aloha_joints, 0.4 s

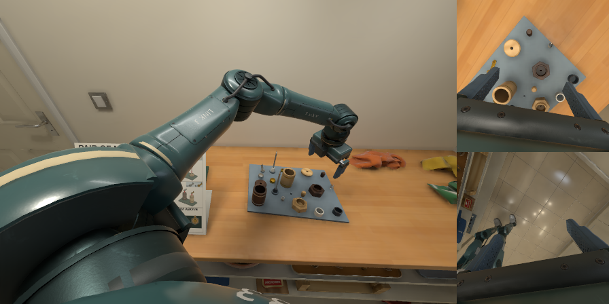R joints 135 4 110 77 41 83 110, 390 -546 1254, 0 0 -100, 0 -100 0, 110. L joints 101 18 -121 59 -78 60 19, 657 162 1043, 30 2 -96, -34 -93 -12, 110. Torso joints 498. Base. Head 47 37. Camera 89 63 1440, 55 58 -60, 73 -68 0
[1.769, 0.312, -2.112, 1.031, -1.357, 1.043, 0.325, 1.00, 2.348, 0.068, 1.913, 1.349, 0.722, 1.447, 1.922, 1.00, 0.498, 0.000, 0.000, 0.000, 0.819, 0.645]

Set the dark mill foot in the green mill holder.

[1.692, 0.281, -2.109, 0.985, -1.420, 0.968, 0.642, 1.00, 2.347, 0.068, 1.913, 1.349, 0.722, 1.446, 1.922, 1.00, 0.498, 0.000, 0.000, 0.000, 0.817, 0.645]
